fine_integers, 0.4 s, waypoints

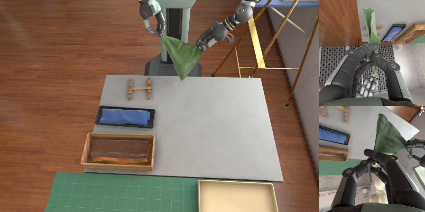R 590 -55 1147, 32 35 -88, -51 85 15, 0, tips 0 -2 144, 23 -8 143, 0 11 150, -23 -5 143. L 571 147 1055, 15 -71 -69, 99 7 14, 0, tips 0 1 144, 23 7 143, 0 -14 150, -23 3 144. Base. Camera 1451 35 1870, -54 -7 -84, -7 100 -4
59029,-5487,114688,-6787,26129,3719,0,0,-204,14356,2303,-761,14285,0,1120,15039,-2303,-451,14300,57086,14731,105464,16943,17107,-5663,0,0,71,14440,2303,653,14321,0,-1395,14964,-2303,340,14360,0,0,0

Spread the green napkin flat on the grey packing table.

58477,-5345,113577,-10262,24922,2554,12,0,1061,13673,2303,-716,14285,0,-883,14195,-2303,-456,14303,56934,15973,106530,17515,17336,-4417,54,0,-1327,13643,2303,640,14320,0,477,14230,-2303,479,14287,21,-12,0
